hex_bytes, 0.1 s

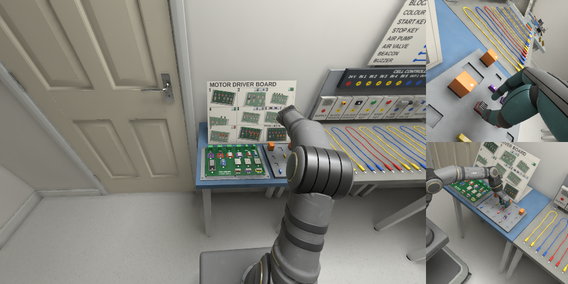R 372 494 492, 0 100 0, 100 0 3, 11, tips 13 23 104, 13 56 105, 6 37 63. Base. Camera 550, 0 67 74, 100 0 0

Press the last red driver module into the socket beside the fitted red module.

80180083B800800800DD1800800800800800800800800800800800800
